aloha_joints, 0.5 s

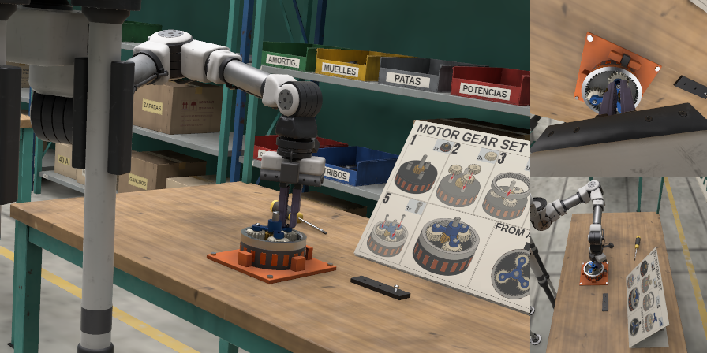R joints -6 105 90 123 77 81 -128, 462 -336 81, -1 0 -100, 21 -98 0, 8. Torso joints 635. Base. Camera -1023 -893 464, 91 37 -19, 39 -92 9
[-0.102, 1.837, 1.577, 2.143, 1.342, 1.418, -2.238, 0.07, 0.635, 0.000, 0.000, 0.000]

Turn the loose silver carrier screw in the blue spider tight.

[-0.100, 1.782, 1.551, 2.140, 1.371, 1.470, -1.769, 0.00, 0.635, 0.000, 0.000, 0.000]
